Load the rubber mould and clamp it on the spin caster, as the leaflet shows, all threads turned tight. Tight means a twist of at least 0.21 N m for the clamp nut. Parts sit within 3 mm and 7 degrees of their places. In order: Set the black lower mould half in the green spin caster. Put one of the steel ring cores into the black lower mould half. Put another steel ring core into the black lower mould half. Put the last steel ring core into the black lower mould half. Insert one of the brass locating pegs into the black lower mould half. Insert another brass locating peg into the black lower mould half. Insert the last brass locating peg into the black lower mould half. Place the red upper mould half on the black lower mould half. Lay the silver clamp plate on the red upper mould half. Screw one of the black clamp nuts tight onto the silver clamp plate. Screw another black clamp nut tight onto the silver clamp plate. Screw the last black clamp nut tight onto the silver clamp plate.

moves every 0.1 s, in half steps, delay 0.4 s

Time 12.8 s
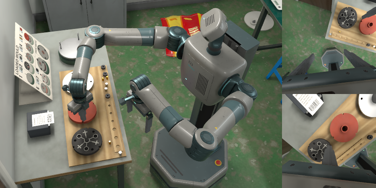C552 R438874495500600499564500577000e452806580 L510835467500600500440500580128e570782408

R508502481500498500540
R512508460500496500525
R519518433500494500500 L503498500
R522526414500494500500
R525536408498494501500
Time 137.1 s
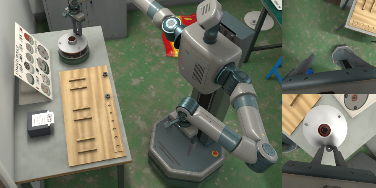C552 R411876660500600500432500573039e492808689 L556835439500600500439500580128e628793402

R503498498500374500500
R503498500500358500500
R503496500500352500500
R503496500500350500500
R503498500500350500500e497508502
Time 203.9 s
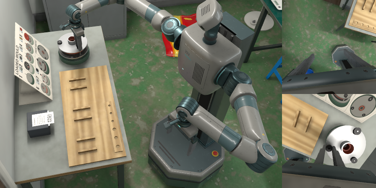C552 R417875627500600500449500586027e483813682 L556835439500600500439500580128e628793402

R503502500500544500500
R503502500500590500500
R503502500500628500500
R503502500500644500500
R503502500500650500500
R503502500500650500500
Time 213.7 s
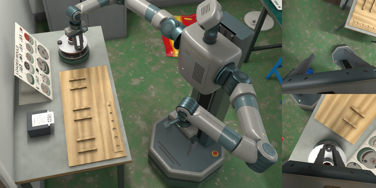C552 R417877627500600500406500466028e483814682 L555835439500600500439500580128e628793402

hold
hold
R503496500500500500500
R503496500500456500500
R503496500500410500500
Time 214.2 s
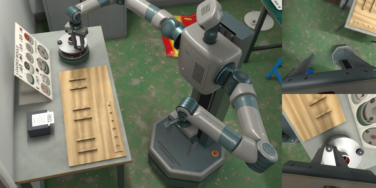C552 R417877627500600500412500548040e483814682 L556835439500600500439500580128e628793402

R502498499500374500500
R502498499500358500500
R502498499498352501500
R503496500498350501500
R503496500500350503500
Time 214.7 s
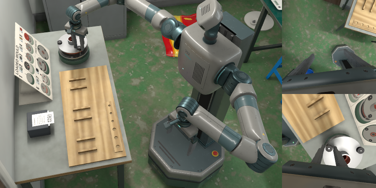C552 R417877627501600500401501516040e483814682 L556835439500600500439500580128e628793402

R504496499500350503500
R503498500501350502500
R503498500500350500500
R503498500500350500500
R503498500500350500500
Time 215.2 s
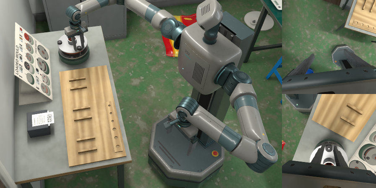C552 R417877627500600500428500431040e483814682 L556835439500600500439500580128e628793402

R504498499500350500500
R503496500500350500500
R504496499500350500500
R503498500500350500500
R503498500500350500500
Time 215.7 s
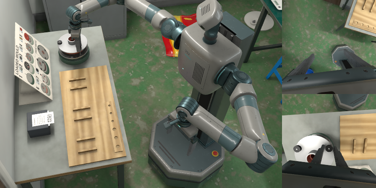C552 R417877627500600500522500403040e483814682 L556835439500600500439500580128e628793402

R503498500500350500500
R502496499498350501500
R502496499498350501500
R503496500500350500500
R503498500500350500500
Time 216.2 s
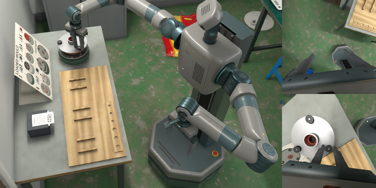C552 R417877627500600500595500469040e483815682 L556835439500600500439500580128e628793402

R503498500500350500500
R503498500500350500500
R503498500500350500500
R503498500501350502500e496500498
R504498499501350502500
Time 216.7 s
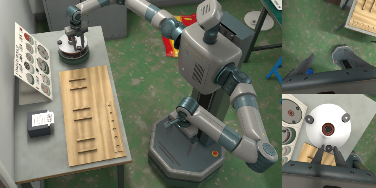C552 R417877627500600500568500574040e483814682 L556835439500600500439500580128e628793402

R504496499500358500500
R503496500500396500500
R503496500500440500500
hold
R503498500500492500461
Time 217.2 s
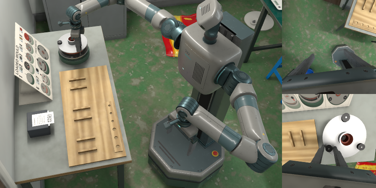C552 R417877627500600500481500598040e483814682 L556835439500600500439500580128e628792402

hold
hold
hold
hold
hold
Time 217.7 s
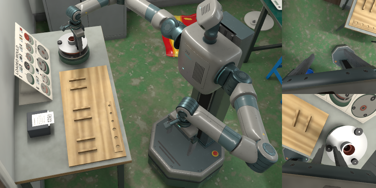C552 R417877627500600500448500585028e483814682 L556835439500600500439500580128e628792402

R503498500500546500500
R503498500500594500500
R503498500500630500500
R503498500500644500500
R503498500500648500500
R503498500500650500500
R503498500500650500500
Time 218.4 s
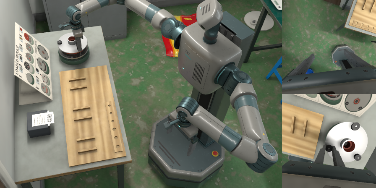C552 R417877627500600500483500599028e483814682 L556835439500600500439500580128e628792402

R503498500500650500500
R503498500500650500500
R503498500500650500500
R503498500500650500500
R503498500500650500500
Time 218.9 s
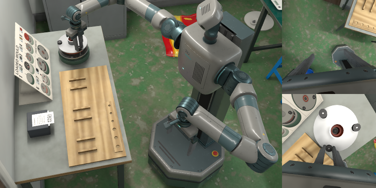C552 R417877627500600500582500558028e483814682 L556835439500600500439500580128e628792402

R503498500500650500500
R503498500500650500500
R503498500500650500500
R503498500500652500500
R503498500500652500500
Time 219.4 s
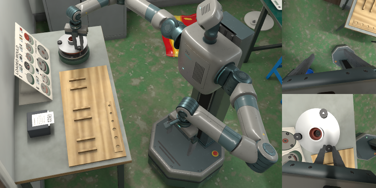C552 R417877627500600500595500469028e483814682 L556835439500600500439500580128e628792402

R503498500500650500500
R504498499500650500500
R504498499500650500500
R504498499498650501500
R504498499498650501500
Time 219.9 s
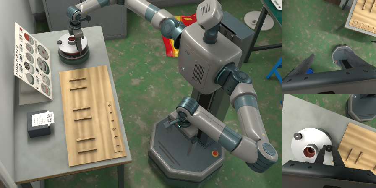C552 R417877627500600500511500401028e483814682 L556835439500600500439500580128e628792402

R504498499500650500500
R504498499500650500500
R504498499498650501500
R504498499498650501500
R504498499500650500500
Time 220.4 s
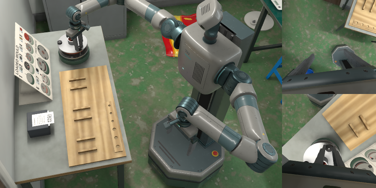C552 R417877627500600500427500432028e483815682 L555835439500600500439500580128e628792402

R504498499500644500511
R503498500500604500500
R503498500500560500500
hold
R503498500500500500500
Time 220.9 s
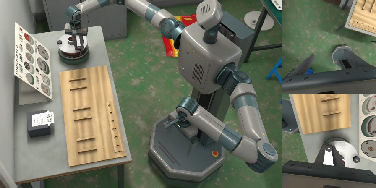C552 R417877627500600500404500527036e483814682 L556835439500600500439500580128e628792402

R502498499500458500500
R503496500500414500500
R503496500500380500500
R503496500498364501500
R503498500498358501500
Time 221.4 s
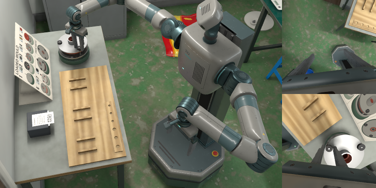C552 R417877627500600500411500546039e483815682 L556835439500600500439500580128e628792402

R503498500500356503500
R503498500501356502500
R503496500501356502500
R503498498500356500500
R502498499500356500500
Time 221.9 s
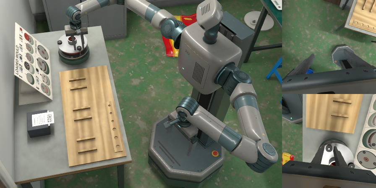C552 R417877627500600500408500460039e483814682 L556835439500600500439500580128e628792402

R503498500500356500500
R503498500500356500500
R503496500500356500500
R503496500500356500500
R503498500500356500500
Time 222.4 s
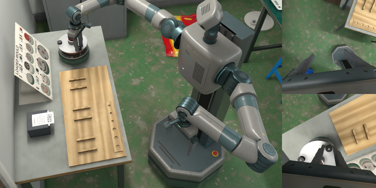C552 R417877627500600500493500400039e483815682 L556835439500600500439500580128e628792402

R503498500498356501500
R504498499498356501500
R504498499500356500500
R504498499500356500500
R503498500500356500500
